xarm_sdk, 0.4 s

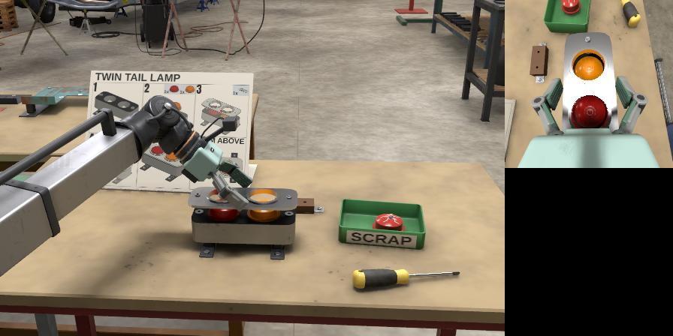R 833 -478 110, 0 -73 -68, -100 0 0, 88. Camera -182 -587 604, 92 9 -39, 9 -100 -2
arm.set_servo_cartesian([833.1, -477.8, 109.7, -180.0, -47.3, -89.8])
arm.set_gripper_position(776)

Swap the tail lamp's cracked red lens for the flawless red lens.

arm.set_servo_cartesian([832.4, -478.1, 89.6, -179.9, -47.3, -89.8])
arm.set_gripper_position(689)
